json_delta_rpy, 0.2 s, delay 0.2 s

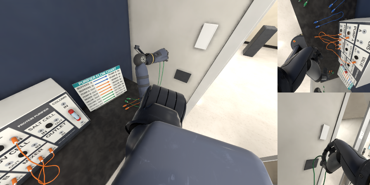R 123 -707 456, -27 -69 -67, -67 -37 65, 0, tips 17 38 107, 19 51 108, 6 45 63, -10 43 56, -22 42 51. L 461 231 405, 27 -93 -26, -1 -27 96, 21, tips 17 -22 107, 17 -72 108, 6 -43 74, -10 -40 66, -21 -39 59. Base. Head -70 47. Camera 77 -75 769, 23 -64 -74, -94 -34 0

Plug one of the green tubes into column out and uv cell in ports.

{}
